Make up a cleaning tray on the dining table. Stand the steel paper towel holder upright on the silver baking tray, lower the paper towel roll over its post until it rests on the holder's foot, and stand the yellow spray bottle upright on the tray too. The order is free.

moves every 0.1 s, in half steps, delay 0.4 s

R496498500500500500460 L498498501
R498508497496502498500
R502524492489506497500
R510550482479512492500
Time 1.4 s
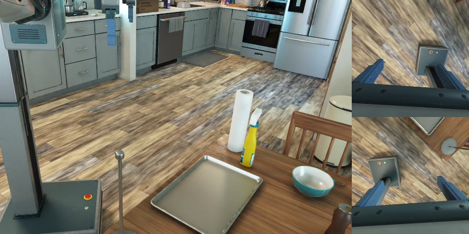C526 R456549477500600500518500402110e390511417 L441566685500600500518500402110e372454699

R519576470469520486500
R535598461461528474500e544606495
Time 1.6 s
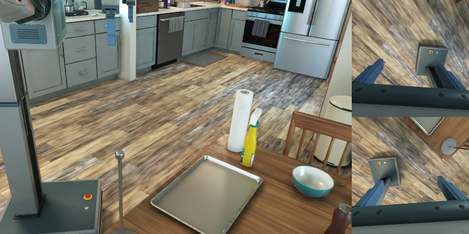C526 R456550477501600499518499402098e391512417 L441566685500600500518500402110e372454698

R552608450456540461500e533594497
R564602443459546450500e523566500 L497498499
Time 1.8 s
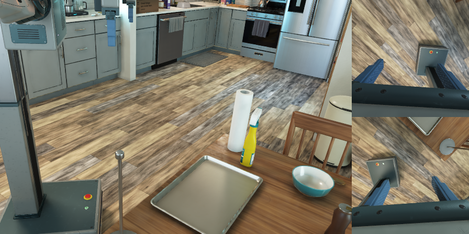C526 R457553476502600495515495401070e392513417 L441566685500600500518500402110e372454698

R567588444465546444500e512566500
R566574442471548440500e509610507
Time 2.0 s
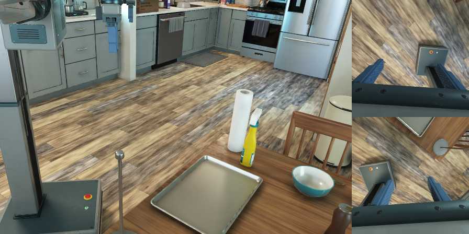C526 R461563472508598481505481402070e395522417 L441566686500600500518500402110e372454698

R565568433476552435500e502640511
R562564421477558430500
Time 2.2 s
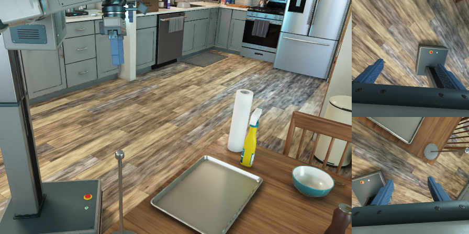C526 R465570468516594471492472404070e398528417 L442566685500600500518500402110e372454698

R554562407475560426500
R541560397472562426500
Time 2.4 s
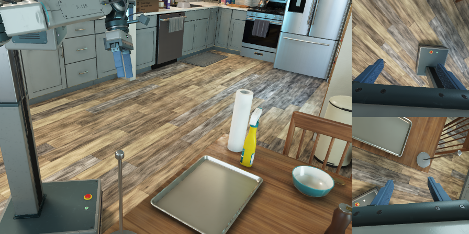C526 R471577464526588460475466409070e398535417 L441566685500600500518500402110e372454698

R521560387467562429500
R499558382462560432500
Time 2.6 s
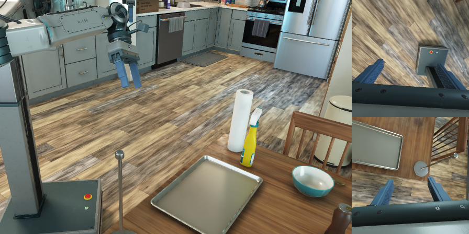C526 R477582458535579450455467417070e398547418 L441566685500600500518500402110e372454699

R473558381455558436500
R453558386449552442500
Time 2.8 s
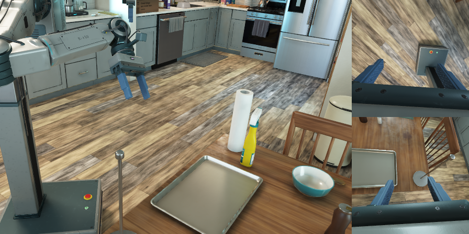C526 R481588450541567438435474429070e396559420 L441566685500600500518500402110e372454699

R442554402448544452500
R437548421451534464500
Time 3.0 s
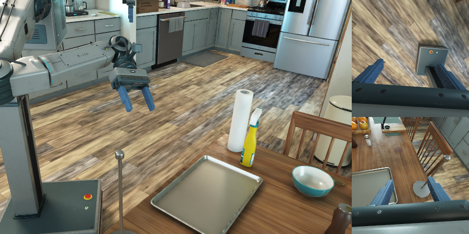C526 R483594438539549422416484448070e392572423 L441566685500600500518500402110e372454699

R445536447460524475500
R457524467470514485500
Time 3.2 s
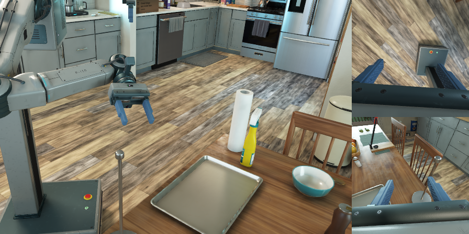C526 R480598430535536413409491460070e386581427 L441566685500600500518500402110e372454699

hold
R487502494
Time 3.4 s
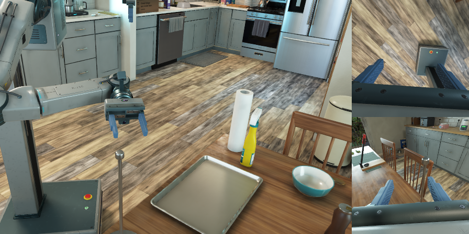C526 R475602423528519406404497471070e381589431 L441566685500600500518500402110e372454699

R495498499497502499500
R497498499
